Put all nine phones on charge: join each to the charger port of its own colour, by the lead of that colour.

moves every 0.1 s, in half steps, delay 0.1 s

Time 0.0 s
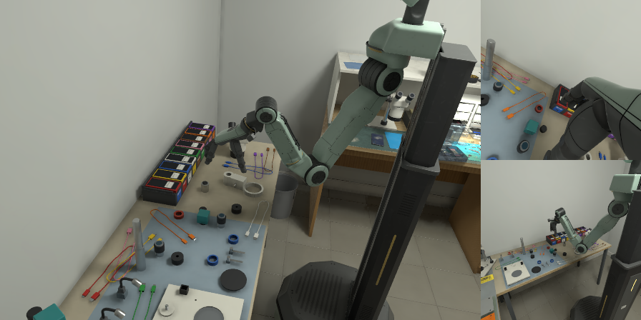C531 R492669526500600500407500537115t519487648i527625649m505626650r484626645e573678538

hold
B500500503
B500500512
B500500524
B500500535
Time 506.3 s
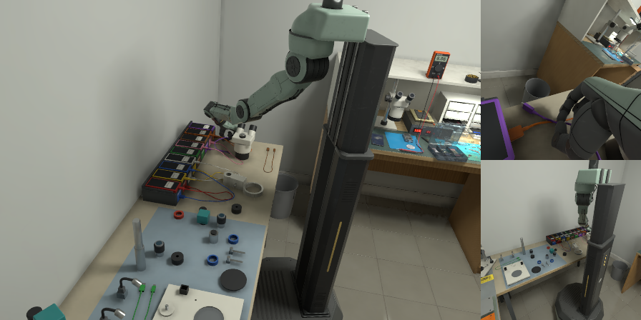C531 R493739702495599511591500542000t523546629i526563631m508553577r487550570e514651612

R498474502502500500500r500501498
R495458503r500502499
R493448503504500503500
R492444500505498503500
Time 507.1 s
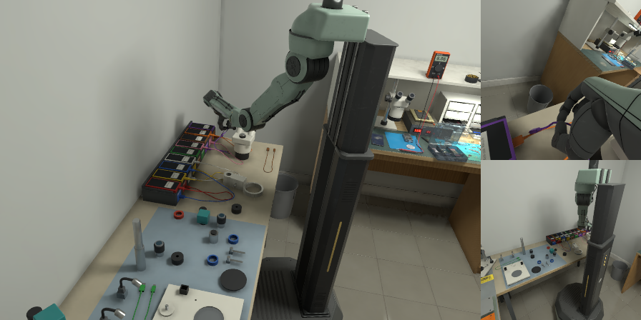C531 R488719702490598517588501547000t523546629i526563631m508554576r487552568e518662601

R462446474513480509500
R458456473513480509500
R455472472513478509500
R451488472511478508500
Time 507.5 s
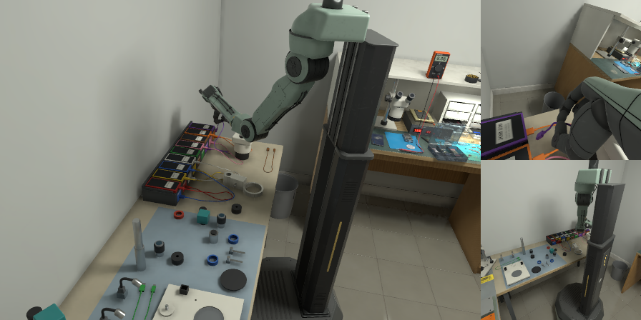C531 R479708696481595524580500561000t523546629i526563631m508554576r487552568e521668592

R451498470509480508500
R457504473509484508500
R466504479507488507500
R478502487503492505500
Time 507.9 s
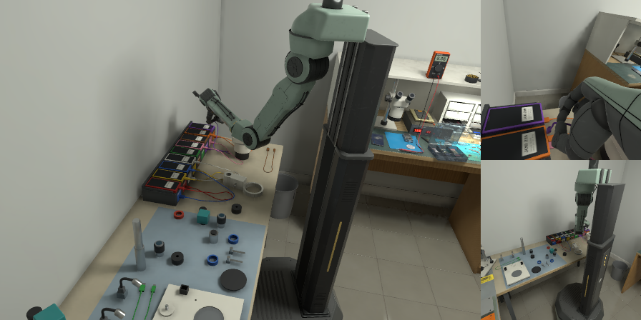C531 R469708690472592528570500571000t523546629i526563631m508554576r487552568e522671586

R491502494
hold
hold
hold
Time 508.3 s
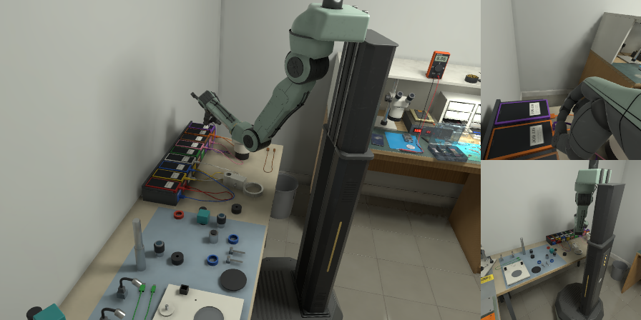C531 R467708689470591528569500573000t523546629i526563631m508554576r487552568e522672585

R502480500498498498500
R501462504496498497500
R487462516497498495500
R470474527495498495500
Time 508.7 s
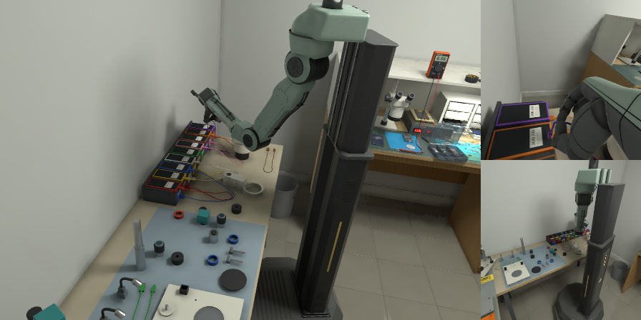C531 R467703690471592526568500573000t523546629i526563631m508554576r487552568e520670588

R459486532495498495500
R454498536496496497500
R462512527
R476522516500498498500
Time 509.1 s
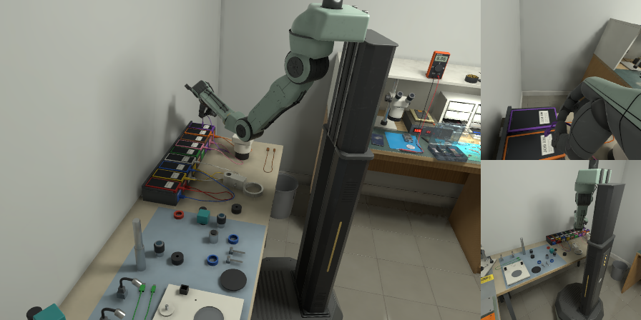C531 R458701697474594522566501575000t523546629i526563631m508554576r487552568e512662596

R493530505500498498500
R505532495498500498500
R520534484496500497500
R527532477495500495500
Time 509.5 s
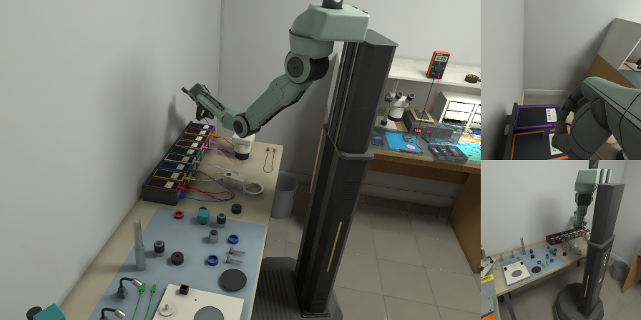C531 R457708697476595521566500575000t523546629i526563631m508554576r487552568e512662596

R530534473493500493500
R528534475492500490500
R529534475492500490500
R527534477493500493500
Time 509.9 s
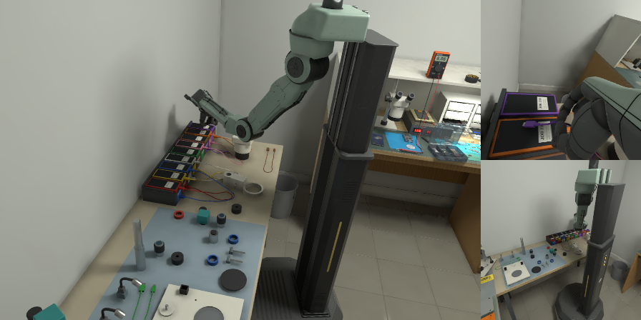C531 R463715691481597516566500575000t523546629i526563631m508554576r487552568e516666592

R524532480493500493500
R520530484493500493500
R515526487495500495500
R512524490497500495500
